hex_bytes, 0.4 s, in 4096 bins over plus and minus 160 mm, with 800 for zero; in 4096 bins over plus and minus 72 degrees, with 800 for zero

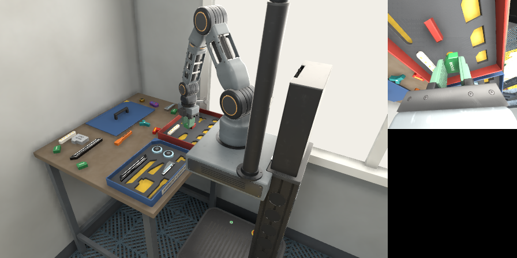R -18 701 1124, -1 100 -1, 71 0 -70, 27. Base. Camera 1606, 1 55 84, 100 -1 0

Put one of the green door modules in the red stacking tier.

B2DA1D8187FD8016A6FFF800800800
